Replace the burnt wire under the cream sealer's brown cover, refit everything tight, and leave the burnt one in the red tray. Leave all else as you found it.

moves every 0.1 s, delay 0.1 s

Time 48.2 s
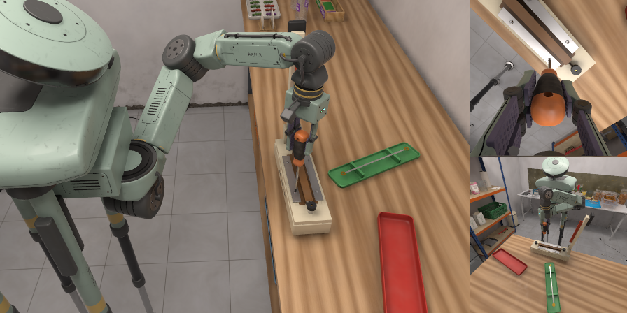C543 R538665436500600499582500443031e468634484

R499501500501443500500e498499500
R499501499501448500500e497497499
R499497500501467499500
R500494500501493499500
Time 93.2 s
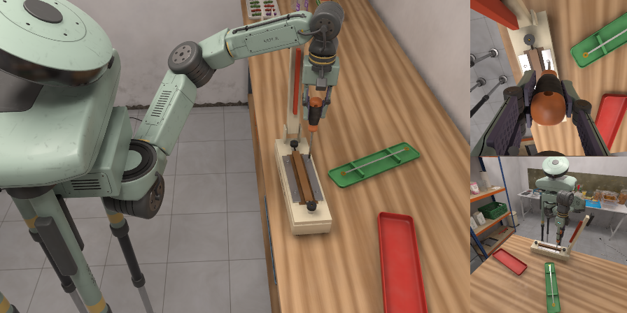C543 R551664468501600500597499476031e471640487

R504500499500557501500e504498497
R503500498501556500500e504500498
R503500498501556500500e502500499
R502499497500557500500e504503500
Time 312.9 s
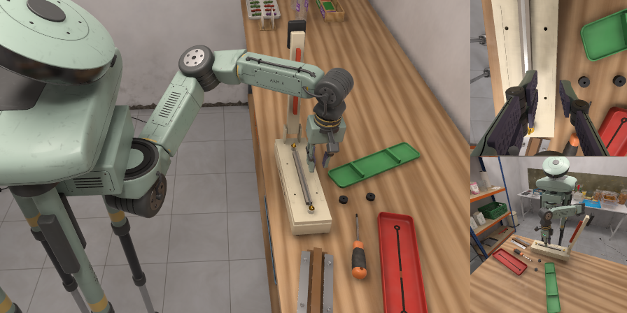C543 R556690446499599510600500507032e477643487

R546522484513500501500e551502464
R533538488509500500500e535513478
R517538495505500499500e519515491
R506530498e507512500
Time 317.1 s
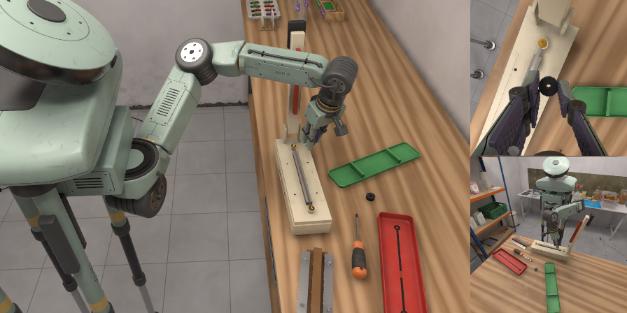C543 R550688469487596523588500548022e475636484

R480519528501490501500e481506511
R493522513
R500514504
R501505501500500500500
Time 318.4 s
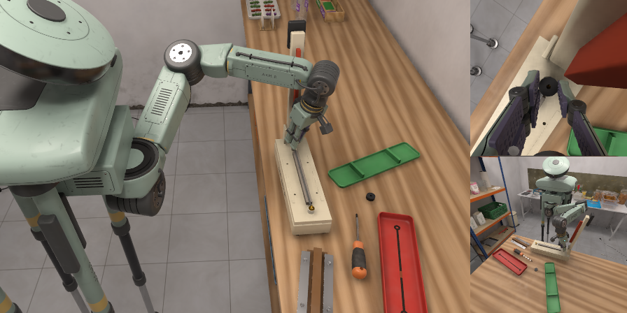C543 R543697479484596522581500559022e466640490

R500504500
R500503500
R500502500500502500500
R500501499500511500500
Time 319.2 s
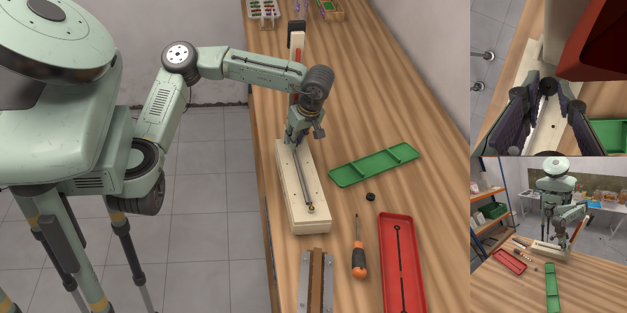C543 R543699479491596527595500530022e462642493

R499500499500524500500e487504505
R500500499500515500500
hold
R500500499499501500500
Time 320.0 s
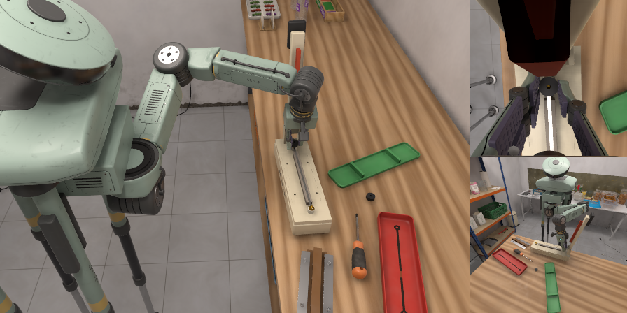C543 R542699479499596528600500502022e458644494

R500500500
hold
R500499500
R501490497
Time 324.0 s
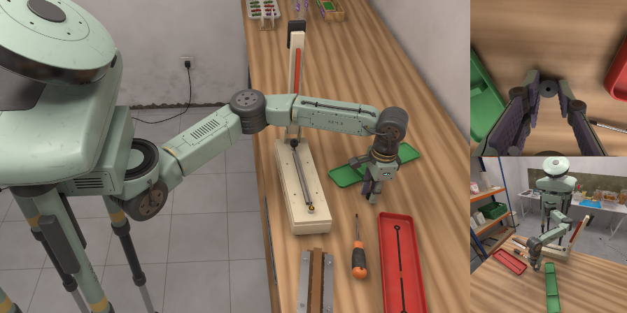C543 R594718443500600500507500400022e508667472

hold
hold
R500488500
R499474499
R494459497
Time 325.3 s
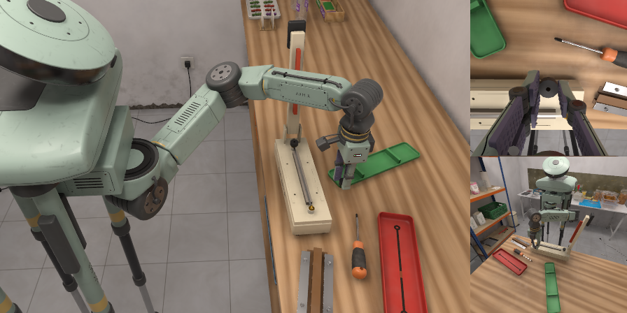C543 R565689429502600500507500400022e493650480

R456513478e485502511
R472522486
R490523495
R499515499
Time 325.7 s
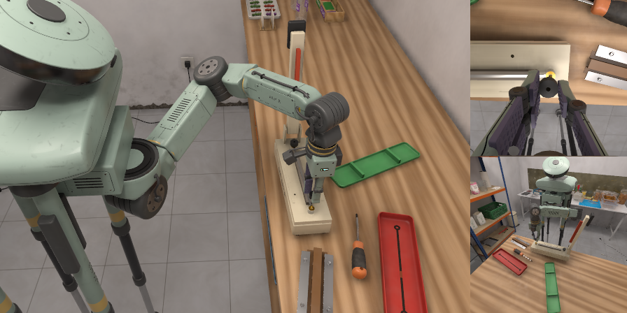C543 R546692420501600501507501400022e486650485

R500506499
hold
R500500500
hold
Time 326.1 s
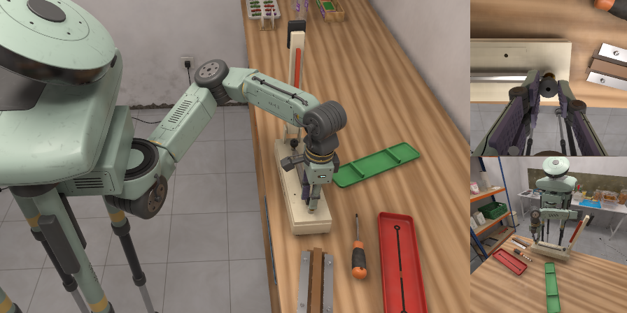C543 R546696420500600500507500400022e486652486

R501501499
R502502499
R501502499
R500502500
R500503500
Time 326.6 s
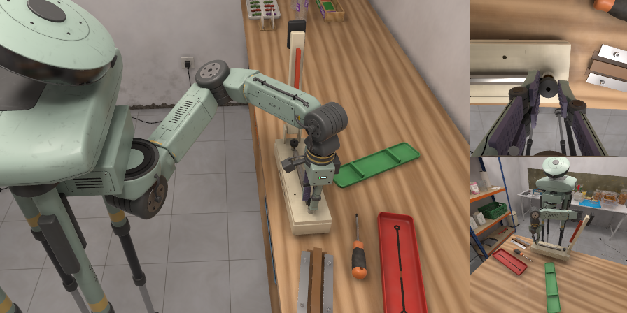C543 R547697420500600500507500400022e487653486

R500504500
R500504500
R500503500
R500503500
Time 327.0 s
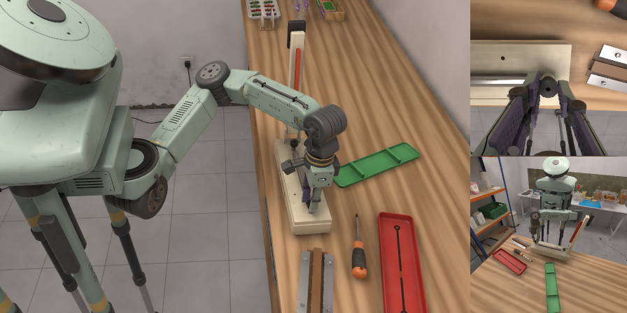C543 R547699420500600500507500400022e487654486

R500503500500502500500
R500502500500516500500
R500500500500532500500e504509500
R500500500500540501500e502503500
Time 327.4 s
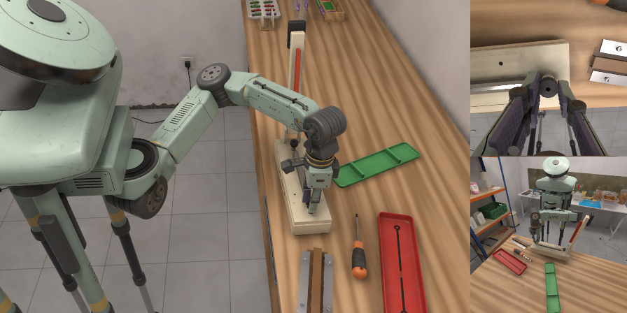C543 R547699420500600500490500400022e487655486

R500500500501537500500e499494499
R500500500501522500500
R500500500500508500500
hold
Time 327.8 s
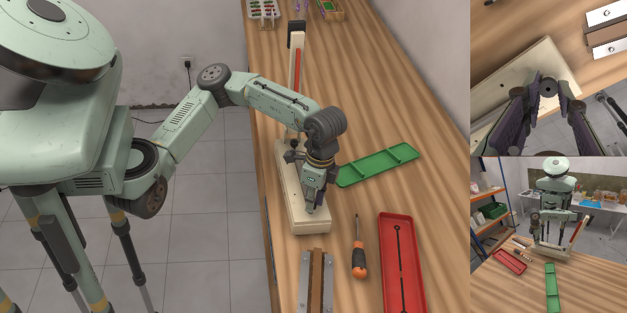C543 R547699420500600500449500414022e488655486

hold
R500500500500500500512
hold
hold
hold
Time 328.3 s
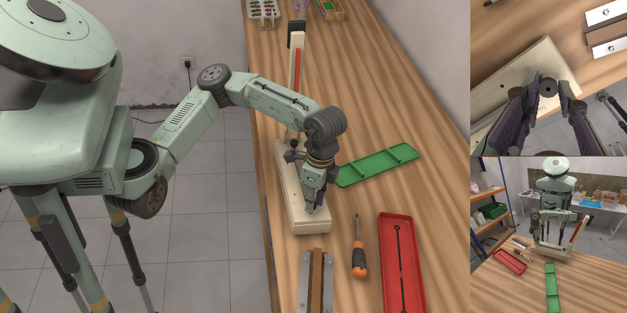C543 R547699420500600500449500414027e488656486

hold
hold
R500494499500500500466e499493498
R500482498501499500500
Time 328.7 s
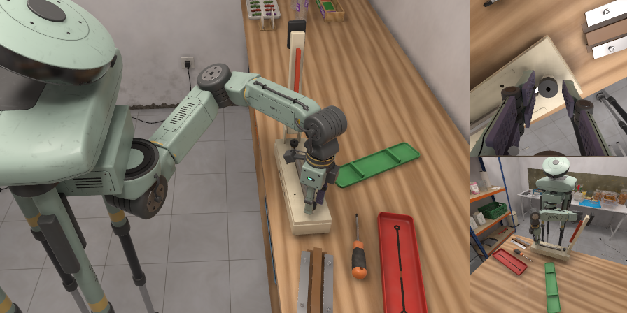C543 R546699420500600500449500414034e488656486

R501479512502494500500
R501488538504487500500
R500496559505482500500e470495515
R500499564505480500500e468494514
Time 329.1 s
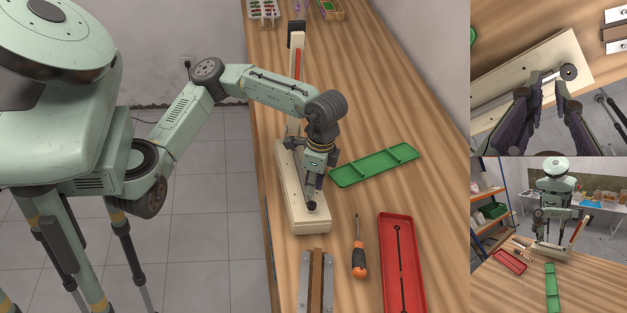C543 R547693431500600504461504408012e484651487

R500499564506480499500e470496512
R500499566507479498500e473495509
R500502564507480498500e476497508
R500507558506482498500e481500506
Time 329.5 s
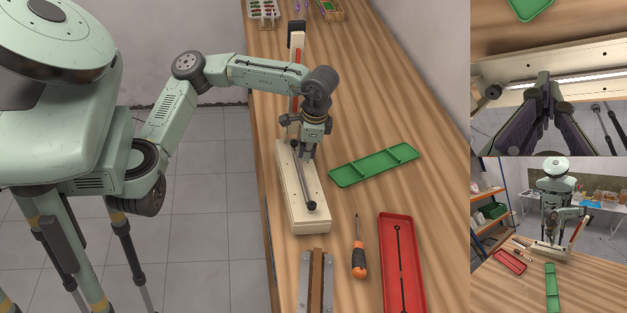C543 R547692459499599512492512401000e470649493

R500514542505487498500e487504505
R500522520e494509505
R501520503e500508503
R501511500
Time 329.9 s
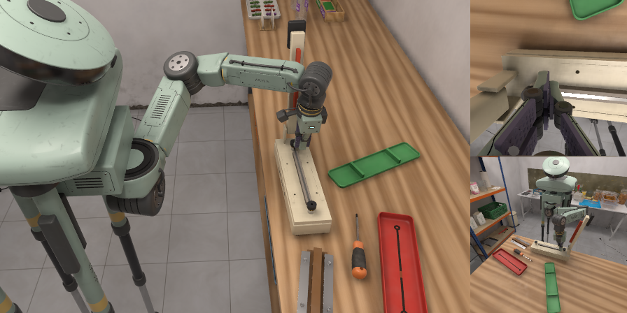C543 R547700474499598518507518402000e465652496

R501503502500500500500
R500500505
R495500504
R485500502
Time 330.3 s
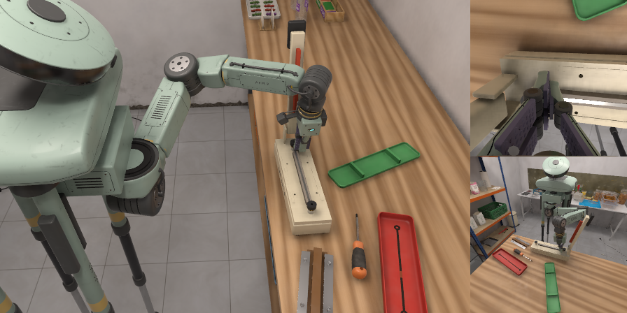C543 R547701475499599517507517402000e464652496

R477500501
R475500500
R481500498
R490500498e493496500
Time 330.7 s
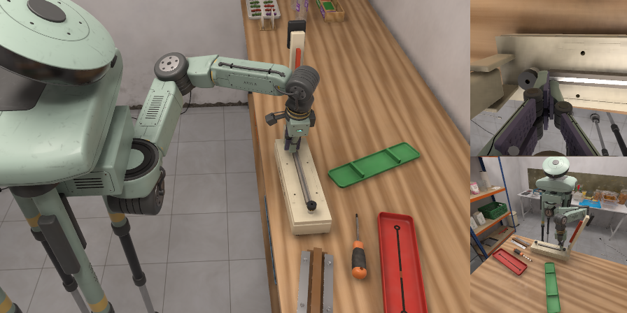C543 R539701474499599517507517402000e457653498

R507500498e509495497
R529500500e527498494
R532500503e529500493
R516500505
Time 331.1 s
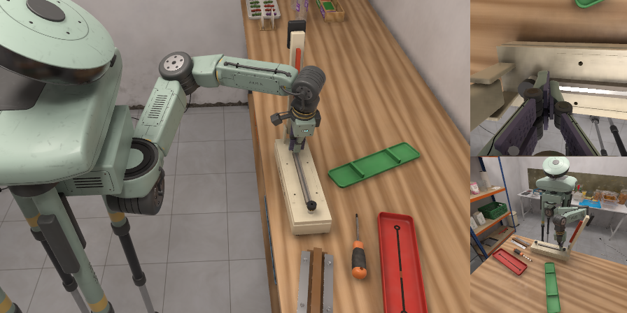C543 R545701474499598517507517402000e461652497

R498499505
R485499502
R477499501
R474499501
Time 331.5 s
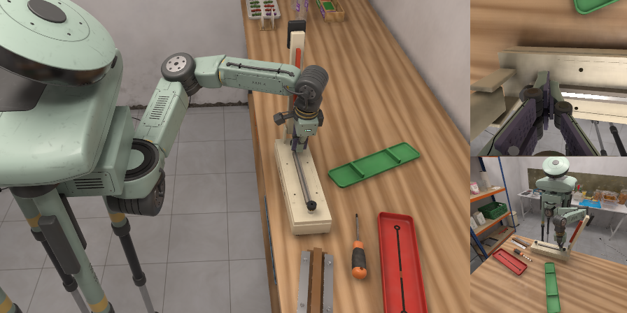C543 R544701475499599517507517402000e462653496

R480500499
R489500497e492495500
R507499497
R529499500
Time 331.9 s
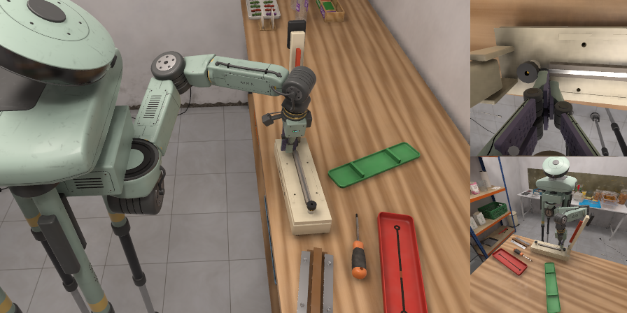C543 R539700474499598517507517402000e457652497

R532501503
R515501506
R497499505
R484500502
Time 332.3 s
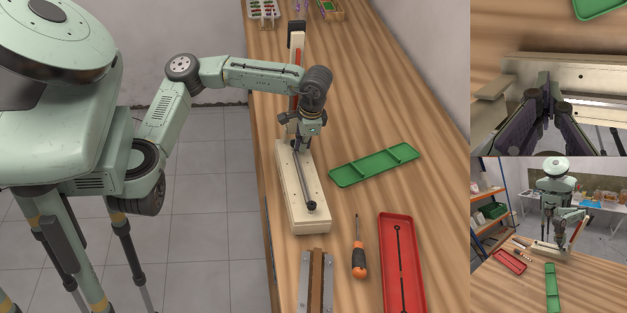C543 R548701475498599517507517402000e465653496

R477500501e478496504
R475500500
R480500499
R490500497
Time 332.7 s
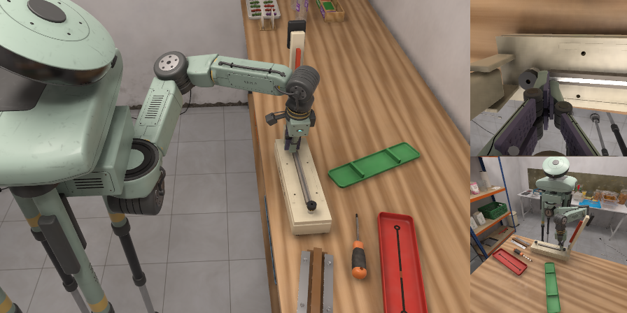C543 R539701474499599517507517402000e457652497

R507500497
R528499500
R531500504
R517501506
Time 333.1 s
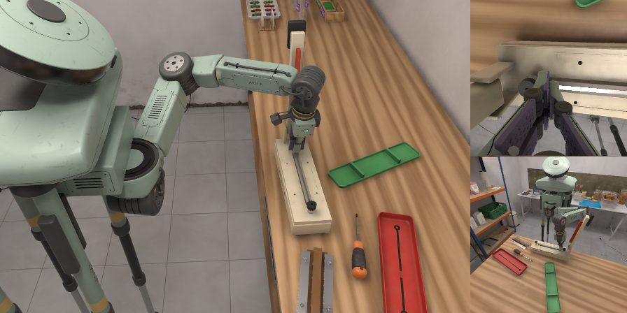C543 R545701474499598517507517402000e461653497

R498500505e496499501
R484499501e484496503
R477500501
R475500501
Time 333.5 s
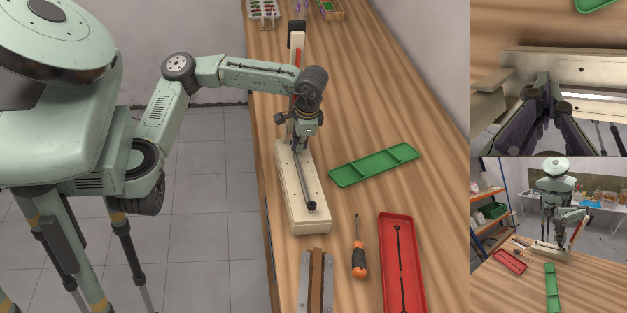C543 R544701475499599517507517402000e462652496

R480500498
R488500497
R507500497
R529500500e526498494
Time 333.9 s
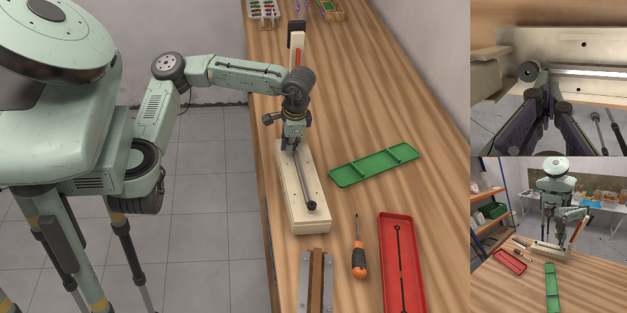C543 R539701474499598517507517402000e457653498

R531500503e527497493
R515500506
R498500505
R485500502
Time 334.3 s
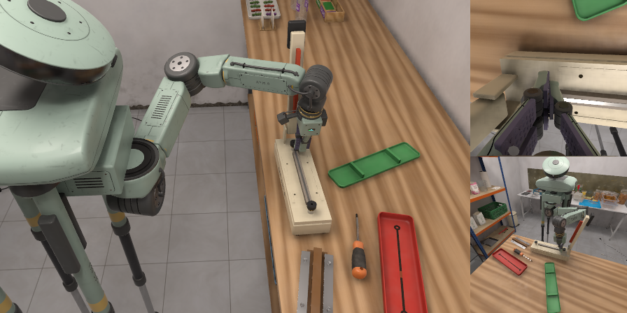C543 R547701475499599517507517402000e464652496

R477500501
R474500500
R480500499
R490500497e492496500
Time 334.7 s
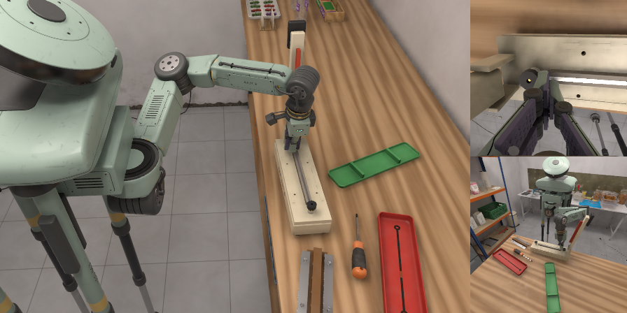C543 R538701474499599517507517402000e456653498

R497500497
hold
hold
hold
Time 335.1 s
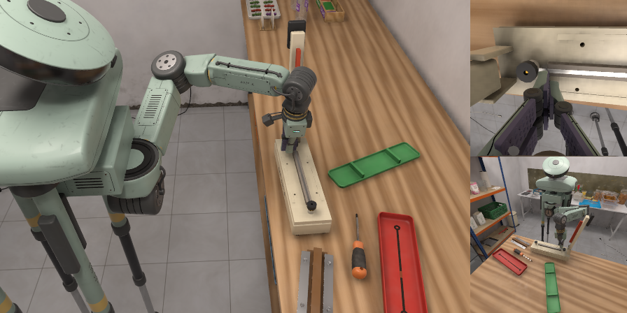C543 R538701473499598518507518402000e456652498

R519500501
R535500503
R526501505
R508500506
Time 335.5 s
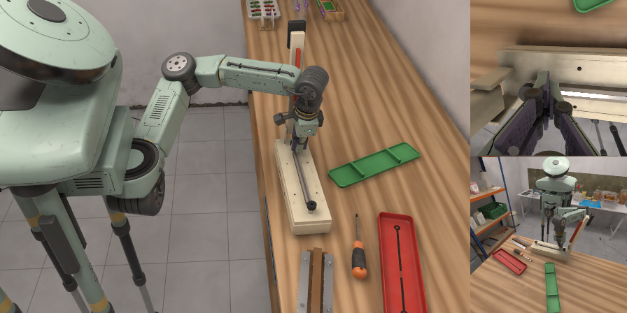C543 R547701474498598517507517402000e465653496

R491499504
R481500501e481497504
R475500501
R476500500
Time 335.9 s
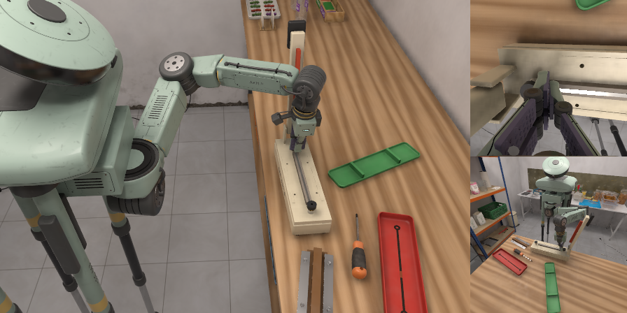C543 R543701475499598517507517402000e461652497

R484500498
R497500497
R518500499
R534500501e531499493
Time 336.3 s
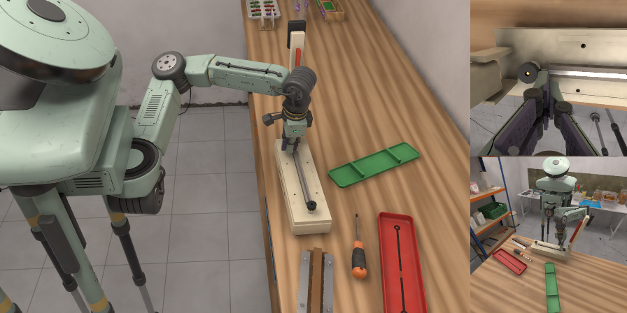C543 R539701474499598517507517402000e456652498

R526500504e521498494
R507500506
R490500504
R480500502
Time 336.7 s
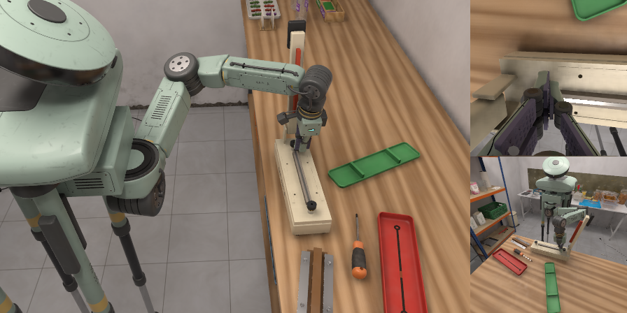C543 R547701475499599517507517402000e464652496

R476500500
R476500500
R485500498e488498502
R497500497e499495499
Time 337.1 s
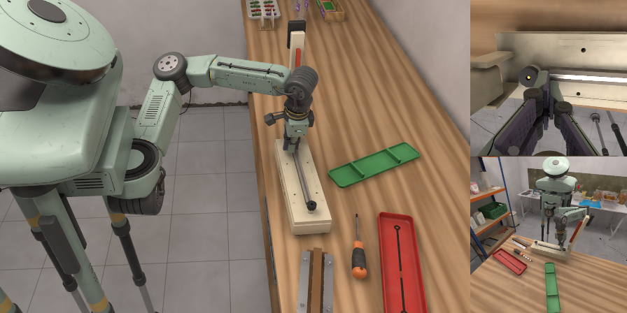C543 R538701474499598517507517402000e456653498

R518500498e518498496
R533500501e530499493
R525500505
R507500506
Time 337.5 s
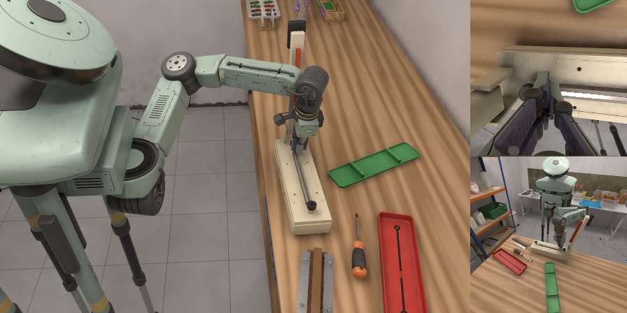C543 R547701474498598517507517402000e464652496

R490499504
R480500501
R475500501
R476500501
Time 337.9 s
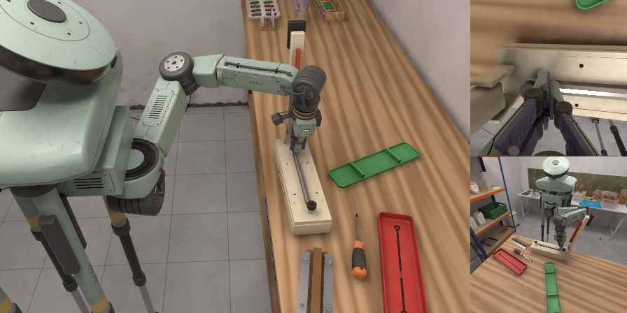C543 R543701475499599517507517402000e461652497

R485500499
R497500497
R518500498e517495495
R533500501
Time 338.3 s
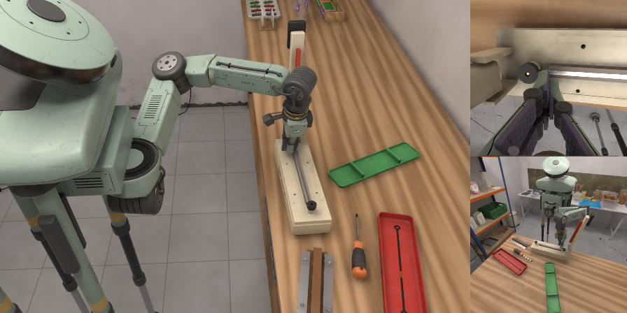C543 R539701474499598517507517402000e456653498

R524500505
R506500506
R490499504
R480500501
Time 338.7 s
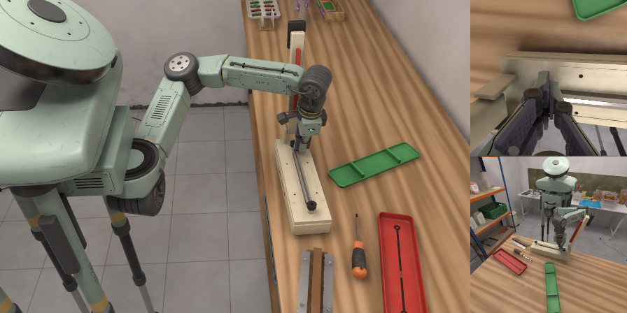C543 R546701475499599517507517402000e463652496

R475500501
R476500500
R485500498e486497502
R497500497
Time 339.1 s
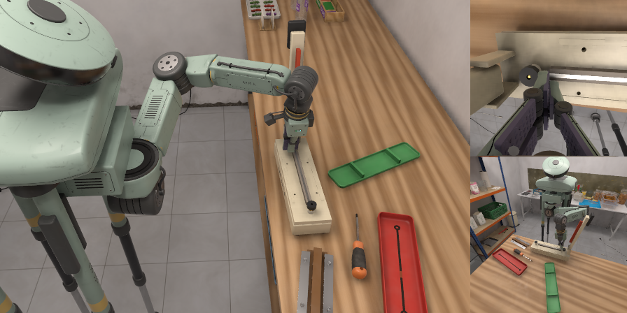C543 R538701474499598518507518402000e457653498

R518500498
R534500501
R526501505
R507500506
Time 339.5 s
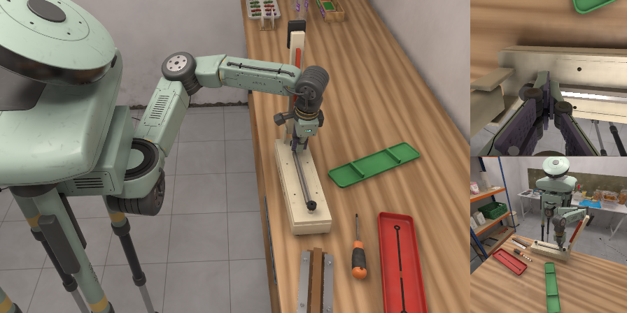C543 R547701474498598517507517402000e463652496

R490499504e489498502
R480499501e480497504
R475500500e477498505
R477500500
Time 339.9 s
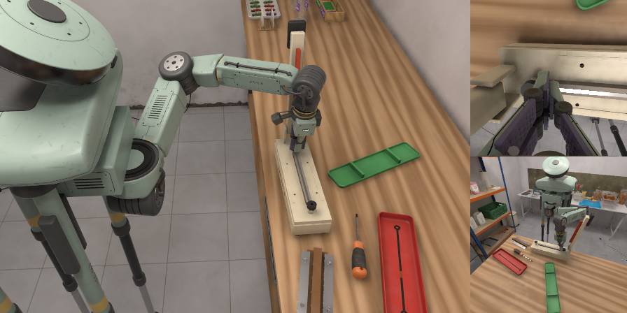C543 R542701474500599517507517402000e459652497

R482501498
R493498496
R499489494
R502480490
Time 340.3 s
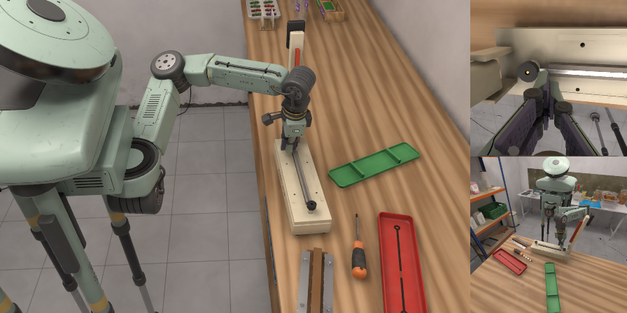C543 R537700473499598517507517402000e455652498

R505481474e515486492
R510487458e524485489
R513493447e533487486
R514497443e538489483
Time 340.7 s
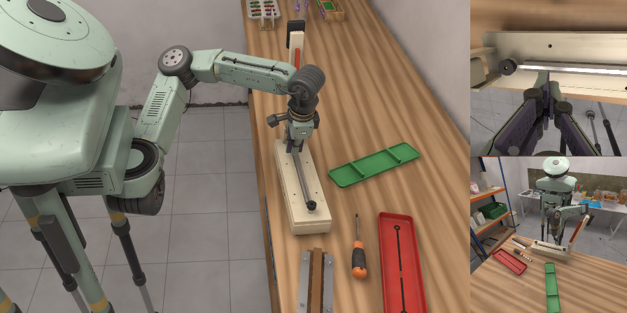C543 R541693460499598518507518402000e462646494

R514500443e539490481
R515500442e540491478
R515500441e541491474
R514501444e538493473
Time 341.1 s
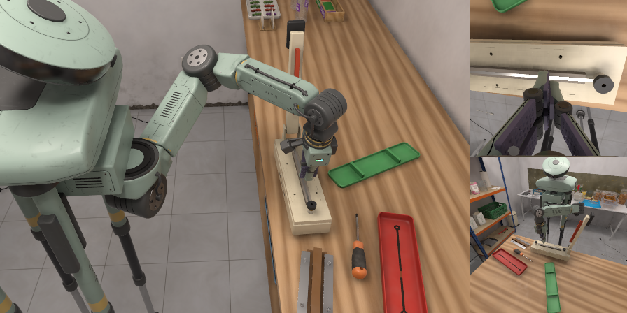C543 R547692434498598518507518402000e479641485

R513506448e536497473
R511512458e529502478
R507519475e518506488
R502521492
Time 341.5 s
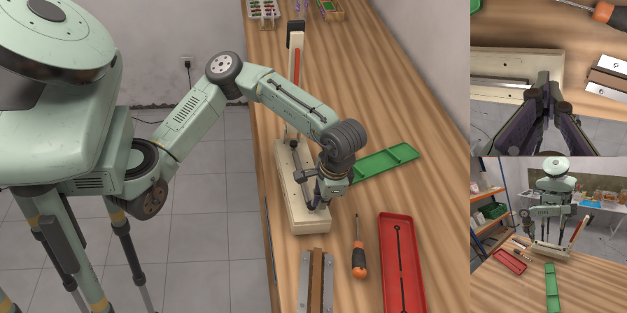C543 R552696413498598518507518402000e495640474

R500514500
hold
hold
hold
R500500501
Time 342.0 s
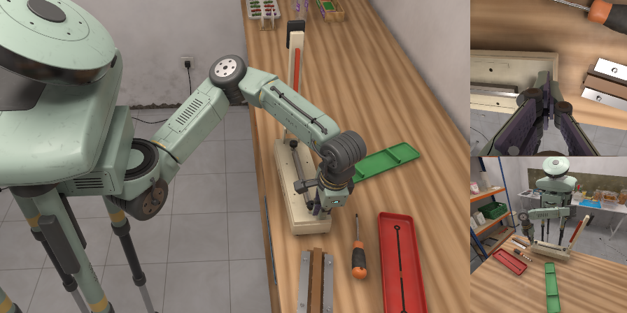C543 R552701413499598518507518402000e497642473

R501500502
R501500504
R498500506
R490500504
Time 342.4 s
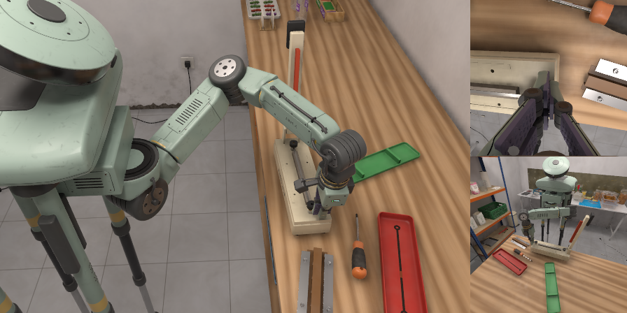C543 R552701414499598518507518402000e496643474

R481500501
R476500501
R477500500
R486500497e495495501
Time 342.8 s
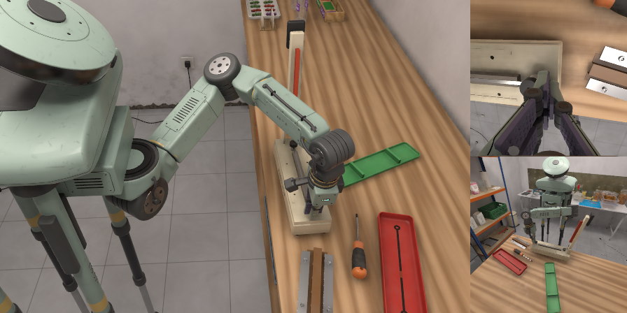C543 R546701414499599517507517402000e493642477

R497500497
R519500498
R534500502
R525500504
